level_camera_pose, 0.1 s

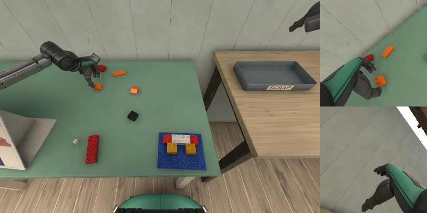R 405 152 475, 7 58 81, 5 -82 57, 96, tips 15 -12 123, 21 106 124, 4 106 125, -13 107 122, -28 104 102. L -299 441 474, -1 100 -1, 3 -1 -100, 53, tips 15 -13 124, 24 -81 125, 6 -81 125, -10 -40 66, -22 -40 59. Base. Head 0 43. Camera 491, 0 81 59, 100 0 0
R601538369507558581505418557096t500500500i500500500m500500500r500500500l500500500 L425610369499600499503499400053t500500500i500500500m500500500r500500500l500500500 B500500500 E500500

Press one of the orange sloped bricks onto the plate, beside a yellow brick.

L425613368499600499504499400045t500496500i500505500m500505500l500500499 E499499
